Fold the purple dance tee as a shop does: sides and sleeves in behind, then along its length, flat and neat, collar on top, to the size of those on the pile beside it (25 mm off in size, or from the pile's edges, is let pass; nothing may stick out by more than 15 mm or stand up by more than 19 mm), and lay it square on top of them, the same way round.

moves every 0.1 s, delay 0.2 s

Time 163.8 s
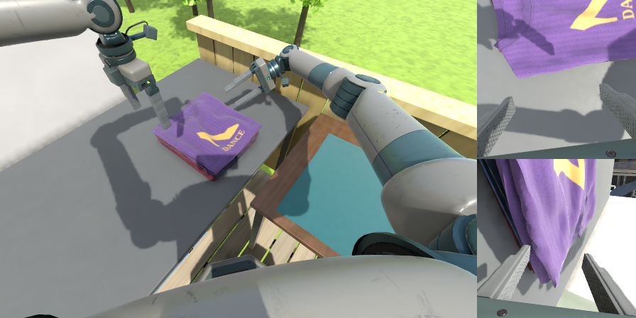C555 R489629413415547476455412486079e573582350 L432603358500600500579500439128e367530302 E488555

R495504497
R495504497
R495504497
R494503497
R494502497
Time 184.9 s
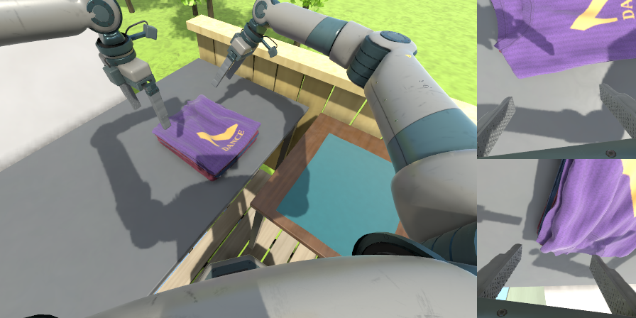C555 R481612418446584501462477410103e574558353 L432603358500600500579500439128e367530302 E488555

R503494493510482491500
R502493494509482491500
R503494494509482491500
R502494494508482491504
R502495494508482491500e486487502
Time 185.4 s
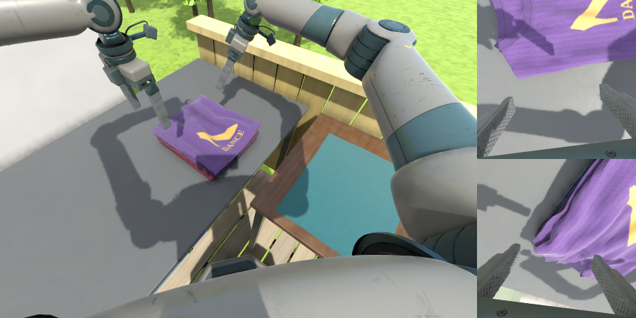C555 R482610415458591501489496401112e570554354 L432603358500600500579500439128e367530302 E488555

R502495494507482492500e486487502
R502495494507482492500
R501495493506482492505
R501495493506482492500
R501495494505482492500
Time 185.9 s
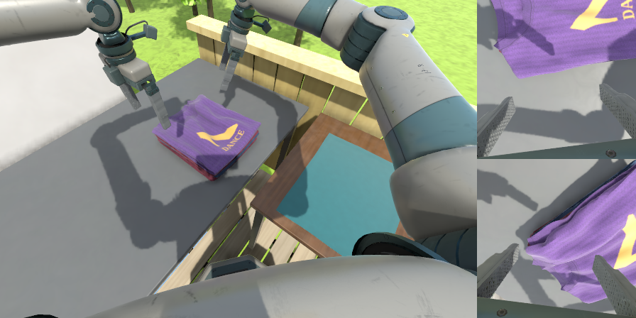C555 R482608413468595501514505401117e566548354 L432603357500600500579500439128e367530302 E488555

R501495494505482492500
R501496494504483492504
R501497494504483493500
R501497494503484493500
R500496494503484493500
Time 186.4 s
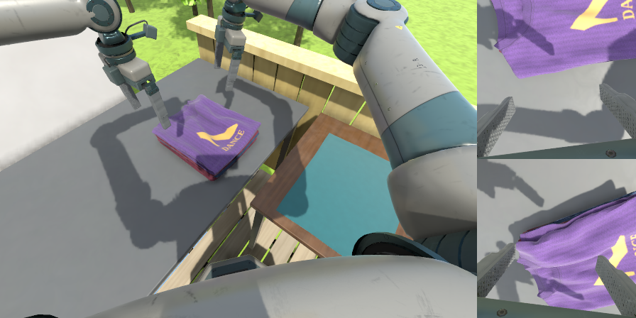C555 R483606411479598500540509409121e561545355 L432603358500600500579500439128e367530302 E488555

R500496494503484493503
R500497495502485493500
R500498495502485494500e486493500
R500498495501486494500
R500497495501487494503
